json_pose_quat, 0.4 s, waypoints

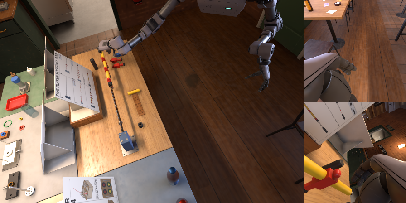R 435 -746 1010, -34 -43 -84, 39 -87 29, 44, tips 15 17 125, 23 76 126, 5 76 125, -11 40 66, -27 37 59. L 301 346 915, 29 -42 -86, -35 -88 31, 96, tips 15 12 123, 26 -105 124, 5 -106 125, -16 -106 122, -40 -102 103. Base. Camera 1223 150 1873, -47 -33 -82, -42 90 -11
{"right": {"position": [0.435, -0.746, 1.010], "rotation": [0.189, 0.944, 0.166, -0.213], "gripper": 0.044, "thumb": [0.015, 0.017, 0.125], "index": [0.023, 0.076, 0.126], "middle": [0.005, 0.076, 0.125], "ring": [-0.011, 0.040, 0.066], "little": [-0.027, 0.037, 0.059]}, "left": {"position": [0.301, 0.346, 0.915], "rotation": [0.192, 0.953, -0.148, 0.182], "gripper": 0.096, "thumb": [0.015, 0.012, 0.123], "index": [0.026, -0.105, 0.124], "middle": [0.005, -0.106, 0.125], "ring": [-0.016, -0.106, 0.122], "little": [-0.040, -0.102, 0.103]}, "base": [0.000, 0.000, 0.000]}

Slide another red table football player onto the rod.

{"right": {"position": [0.423, -0.720, 0.998], "rotation": [0.193, 0.978, -0.016, -0.078], "index": [0.023, 0.076, 0.125], "ring": [-0.012, 0.040, 0.066]}, "left": {"position": [0.301, 0.345, 0.915], "rotation": [0.193, 0.953, -0.148, 0.182]}}
